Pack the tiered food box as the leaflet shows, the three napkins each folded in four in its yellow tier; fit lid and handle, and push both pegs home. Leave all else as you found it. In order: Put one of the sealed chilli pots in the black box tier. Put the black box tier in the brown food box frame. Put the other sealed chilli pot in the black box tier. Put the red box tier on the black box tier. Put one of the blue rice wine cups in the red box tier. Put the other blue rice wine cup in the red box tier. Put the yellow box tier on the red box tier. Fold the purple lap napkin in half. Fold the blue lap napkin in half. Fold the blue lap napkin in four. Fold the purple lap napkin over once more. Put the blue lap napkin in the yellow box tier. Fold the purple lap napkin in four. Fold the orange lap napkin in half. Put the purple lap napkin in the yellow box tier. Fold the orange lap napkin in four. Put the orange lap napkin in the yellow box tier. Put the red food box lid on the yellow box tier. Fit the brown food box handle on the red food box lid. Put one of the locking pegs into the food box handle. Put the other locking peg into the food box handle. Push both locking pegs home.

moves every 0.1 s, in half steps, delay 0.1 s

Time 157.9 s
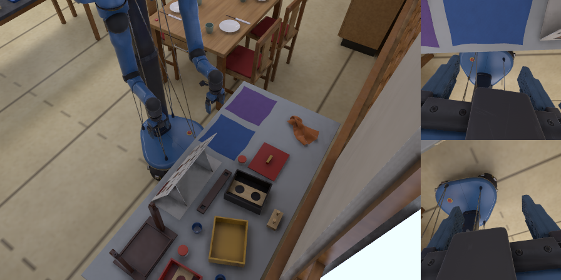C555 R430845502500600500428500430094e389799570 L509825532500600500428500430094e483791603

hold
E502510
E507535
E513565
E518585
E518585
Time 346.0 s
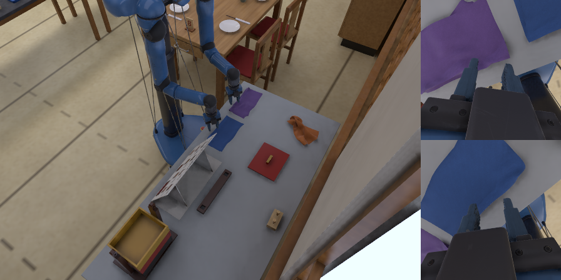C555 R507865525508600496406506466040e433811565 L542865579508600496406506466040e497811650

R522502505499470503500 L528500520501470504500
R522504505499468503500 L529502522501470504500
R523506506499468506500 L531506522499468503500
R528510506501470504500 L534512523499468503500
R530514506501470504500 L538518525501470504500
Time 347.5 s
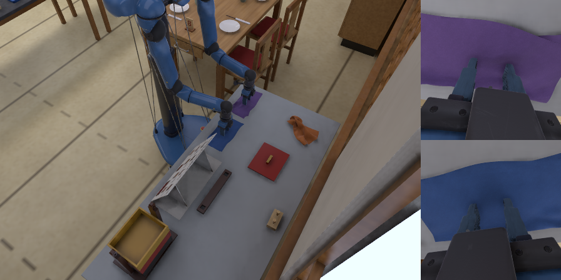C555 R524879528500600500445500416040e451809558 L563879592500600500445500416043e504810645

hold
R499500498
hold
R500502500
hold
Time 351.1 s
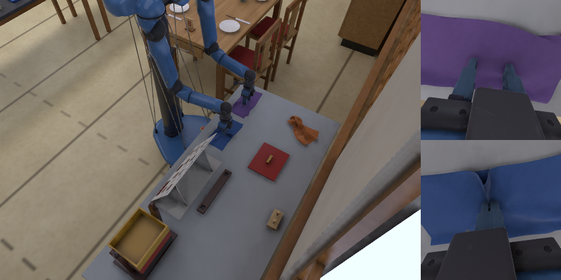C555 R524882528500600500445500417002e451809558 L563879592500600500445500416043e504810646

hold
hold
R500506500
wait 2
R500500500
R498498501
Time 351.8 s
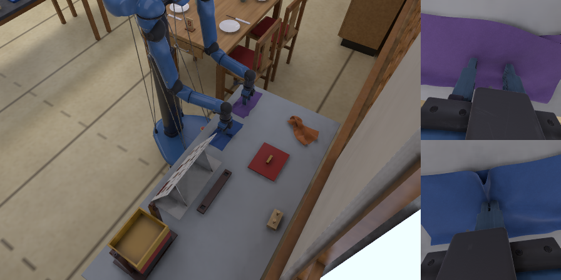C555 R524882528500600500445500417002e451809558 L563879592500600500445500416043e504810646

R500494500
R500488500
R498484501
R498484501
R500484500
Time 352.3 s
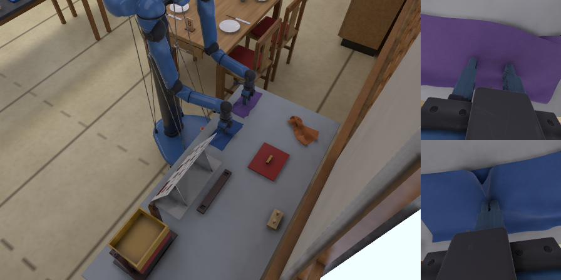C555 R524879528500600500445500416002e450810558 L563879592500600500445500416043e504810646

R500484500
R500482500
R500484500
R500484500
R500486500
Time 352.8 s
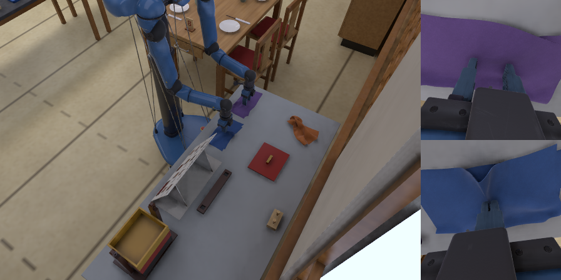C555 R524875528500600500445500416002e450810558 L563879592500600500445500416043e504810646

R500490500
R500492500
hold
hold
hold
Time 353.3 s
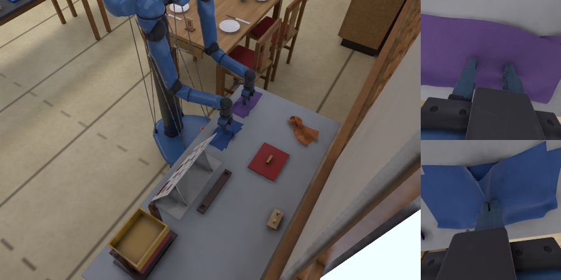C555 R524872528500600500445500416002e450810558 L563879592500600500445500416043e504810646

hold
R500502500
R500504500
R500508500
R500510500
R500512500
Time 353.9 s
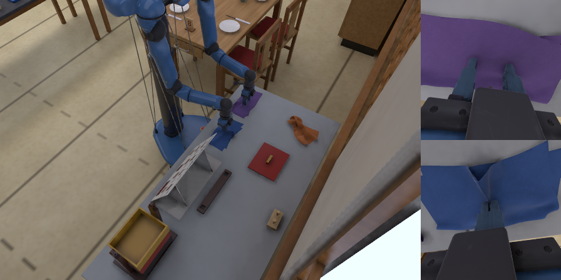C555 R524874528500600500445500416002e450810558 L563879592500600500445500416043e504810646

R500512500
R500514500
R500514500
R500512500
R500512500
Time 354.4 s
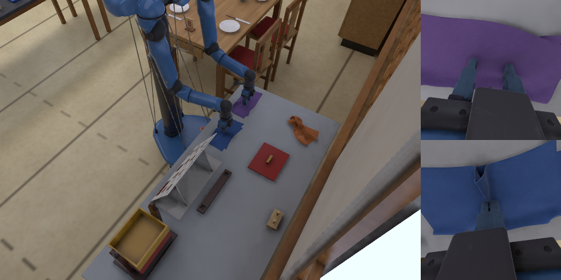C555 R524878528500600500445500416002e450810558 L563879592500600500445500416043e504810646

R500512500
R500512500
R500510500
R500506500
hold
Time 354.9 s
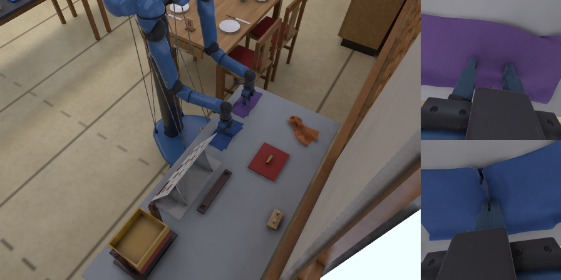C555 R524881528500600500445500416002e451809558 L563879592500600500445500416043e504810646

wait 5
R500502500
hold
hold
hold
R498500501500500500510
R498500501500500500506
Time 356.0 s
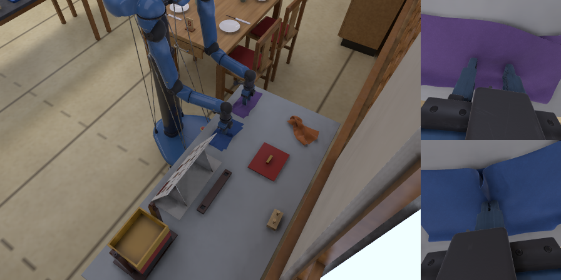C555 R524881528500600500445500417002e451809558 L563879592500600500445500416043e504810646

hold
hold
hold
R500498500
R500498500500500500506
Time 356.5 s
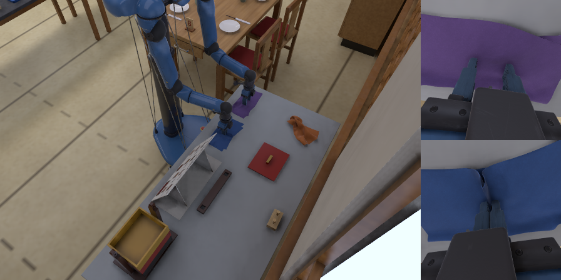C555 R524881528500600500445500416006e451809558 L563879592500600500445500416043e504810646

R500502500
hold
hold
hold
hold
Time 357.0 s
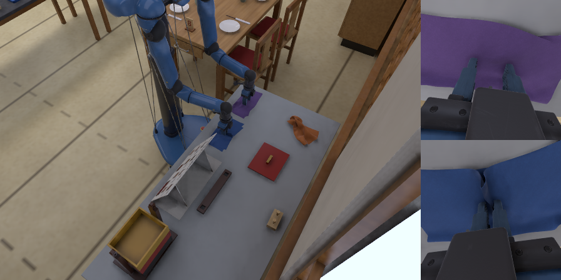C555 R524881528500600500445500417012e451809558 L563879592500600500445500416043e504810646

R500500500500500500506
R500502500
hold
hold
R499502498500500500506
hold
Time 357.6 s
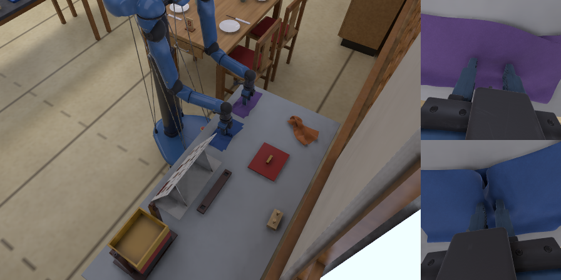C555 R524882528500600500445500417023e451809558 L563879592500600500445500416043e504810646

hold
hold
R500502500500500500506
hold
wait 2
R500500500500500500506
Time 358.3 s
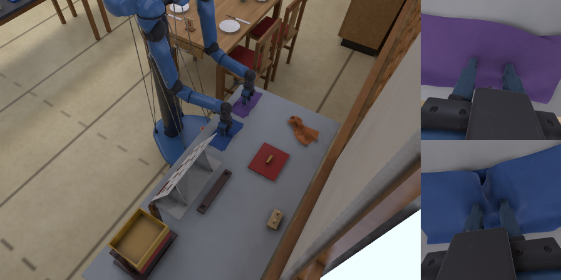C555 R524882528500600500445500417029e451809558 L563879592500600500445500416043e504810646

hold
R500502500
hold
R498502501500500500506
hold
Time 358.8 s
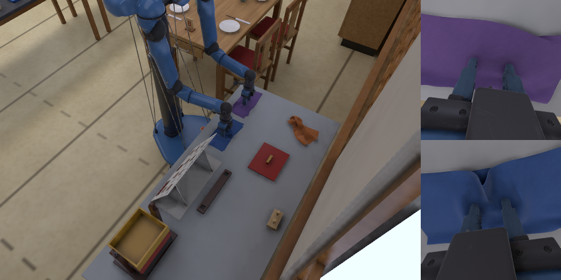C555 R524882528500600500445500417041e451809558 L563879592500600500445500416043e504810646

R500502500
hold
R500502500500500500506
hold
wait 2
R500502500500500500506
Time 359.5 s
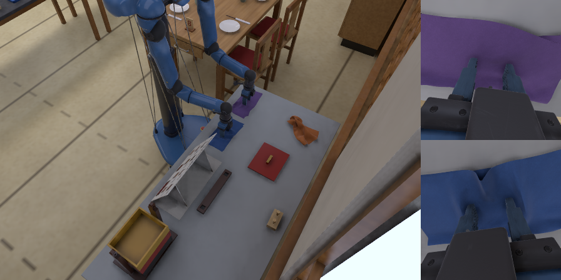C555 R524882528500600500445500417046e451809558 L563879592500600500445500416043e504810646

hold
hold
hold
R500500500500500500507
hold
R500502500
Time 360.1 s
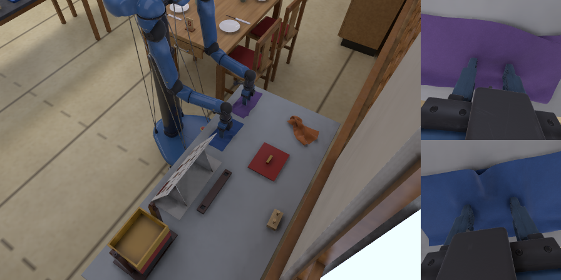C555 R524882528500600500445500417059e451809558 L563879592500600500445500416043e504810646

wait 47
R498502501500500500506
hold
hold
R500502500
hold
R500498500
R500498500500500500506
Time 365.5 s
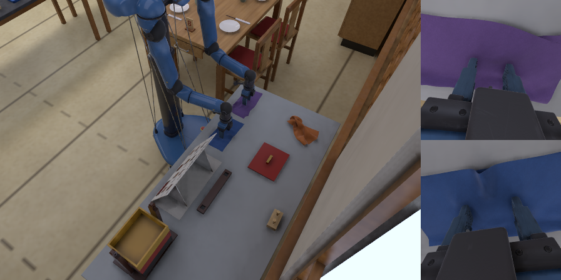C555 R524882528500600500445500417065e451809558 L563879592500600500445500416043e504810646

R500500500
hold
R500502500
hold
R498504501
hold
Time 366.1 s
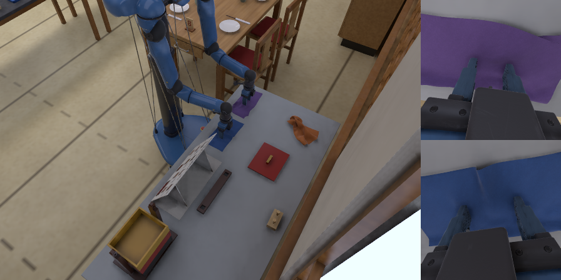C555 R524882528500600500445500417071e451809558 L563879592500600500445500416043e504810646

R500502500
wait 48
R498498501 L500496500
R498492501 L501494502
R500486500 L502490503
R501482502500500500497 L503488505
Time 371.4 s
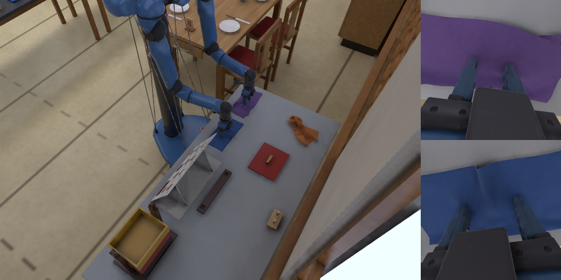C555 R524881528500600500445500417071e451810558 L563878593500600500445500416043e504810646

R504480507 L509486513
R512480514500500500488 L514488525500500500497
R522486531 L522492538
R532492546500500500491 L532496549
R537496552 L532498553
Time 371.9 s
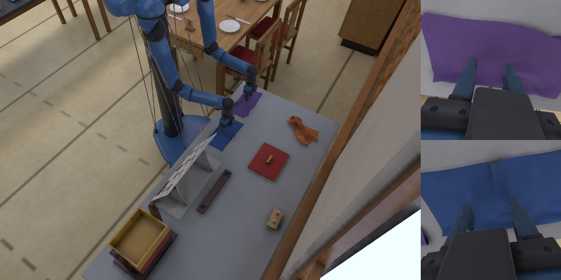C555 R528876533500600500445500417052e452809558 L567875599500600500445500416042e503811647

R539496553501500502491 L532498553
R539498553 L532498553
R538498551 L530502550
R529506541 L522510538
R519514528 L515516523
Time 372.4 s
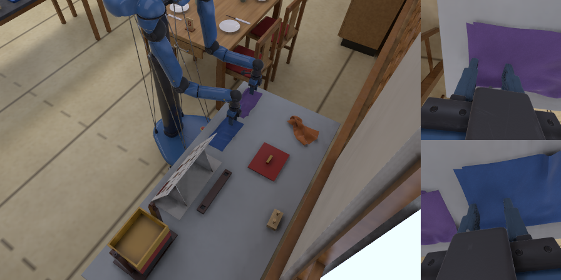C555 R539876548499600500445499416040e461807560 L577876614500600500445499416040e505811649

R510518520 L509516513
R507516510502500499497 L505512508
R503512505 L503510505
R502508503 L502508503
hold
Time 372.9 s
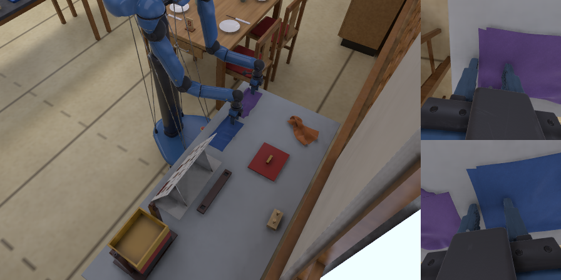C555 R541880551500600501445500417040e463807561 L578880616500600500445500416040e506810649

L499500503
hold
L500500500
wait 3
R500502500
L500502500
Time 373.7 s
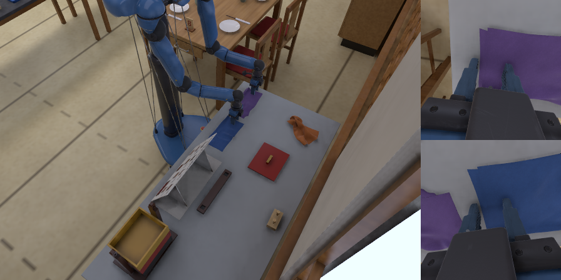C555 R541880551500600501445500417037e464806561 L578880617500600500445500416040e506810649

R500502500 L500506500
L500506500
R500502500 L500504500
L498504501
R500502500 L498506501
